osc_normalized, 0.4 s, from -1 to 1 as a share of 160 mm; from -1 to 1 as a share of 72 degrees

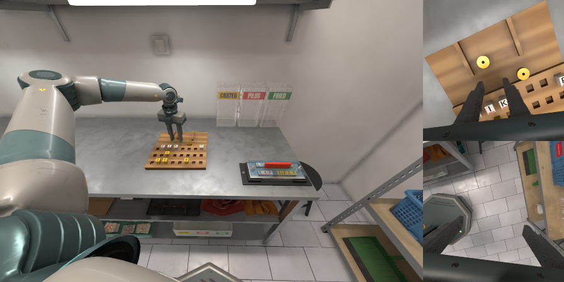R 338 -499 238, 0 0 -100, 0 -100 0, 128. L 596 453 48, 0 0 -100, 15 -99 0, 40. Base. Head 24 41. Camera 131 34 550, 69 31 -66, 41 -91 0

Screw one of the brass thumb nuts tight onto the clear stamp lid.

[-0.002, -0.002, -0.001, 0.000, 0.000, 0.000, -1.00, 0.219, 0.099, 0.061, 0.000, -0.001, -0.391, 0.37, 0.000, 0.000, 0.000, 0.000, 0.000]
